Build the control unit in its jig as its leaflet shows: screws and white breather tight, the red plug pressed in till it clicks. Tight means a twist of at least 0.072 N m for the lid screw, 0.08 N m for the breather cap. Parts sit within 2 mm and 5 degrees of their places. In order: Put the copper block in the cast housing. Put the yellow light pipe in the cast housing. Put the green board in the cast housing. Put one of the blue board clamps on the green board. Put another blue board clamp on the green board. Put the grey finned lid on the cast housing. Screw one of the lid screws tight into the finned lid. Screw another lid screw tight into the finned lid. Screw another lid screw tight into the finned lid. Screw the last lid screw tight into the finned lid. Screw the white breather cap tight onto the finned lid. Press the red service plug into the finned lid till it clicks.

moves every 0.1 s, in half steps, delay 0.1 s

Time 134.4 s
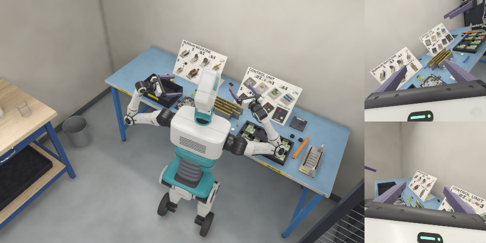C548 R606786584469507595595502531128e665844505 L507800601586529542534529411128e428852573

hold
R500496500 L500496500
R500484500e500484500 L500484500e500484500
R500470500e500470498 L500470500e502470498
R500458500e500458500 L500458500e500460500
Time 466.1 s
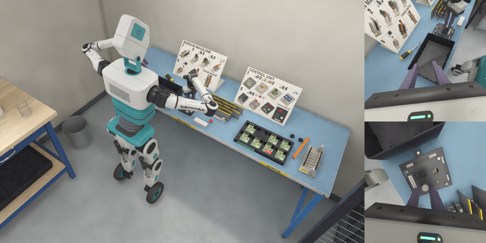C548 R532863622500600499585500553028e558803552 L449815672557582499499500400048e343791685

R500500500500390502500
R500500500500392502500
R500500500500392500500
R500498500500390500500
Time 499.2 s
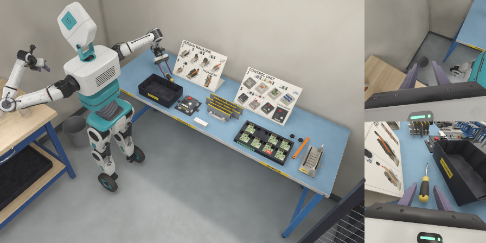C548 R490867712545564438419500442056e466768704 L278798631499582557600500501048e262786533

R500516500
R500516500
R500514500
R500514500
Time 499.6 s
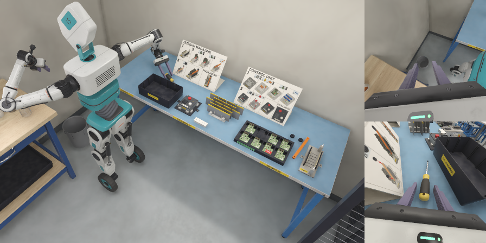C548 R490871712545564438419500442056e466771706 L278798631499582557600500501048e262786533

hold
hold
R500500500500500500460
R500500500500500500460
R500500500500500502460
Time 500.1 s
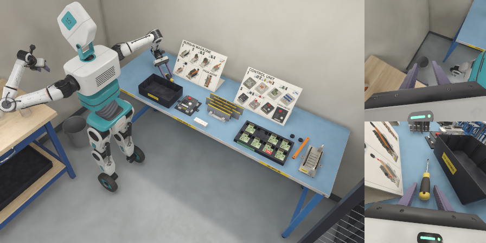C548 R490873712545564438419500442056e465771706 L278798631499582557600500501048e262786533

hold
R500500500500500500460
R500500500500500500467
hold
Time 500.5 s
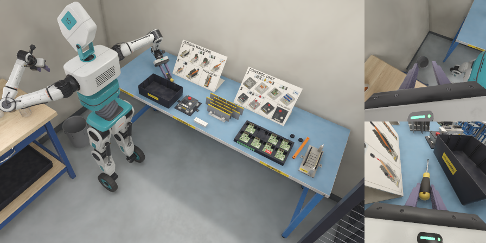C548 R490873712544564438419500442032e465771706 L278798631499582557600500501048e262786533

hold
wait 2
R500484500
R500464502500498500500
R500440502500488500500e512466464
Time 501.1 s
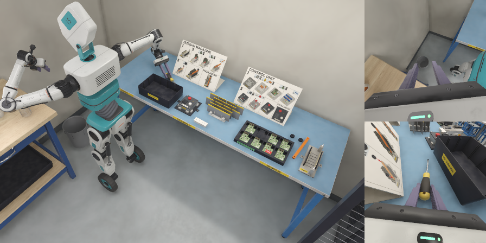C548 R490870712544565438419499442032e466771705 L278798631499582557600500501048e262786533

R499422508502474500500e512454453
R495410517502460500500e507442448
R485406526500452502500e500440451
R469410541500446502500e497448459
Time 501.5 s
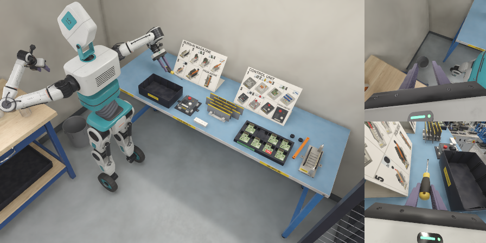C548 R489853715557566452435500424032e468760695 L278798631499582557600500501048e262786533

R454418557502442502500e493460470
R439432569502442502500e492474488
R430446575499442504500e491486505
R423460582499440504500e491494517
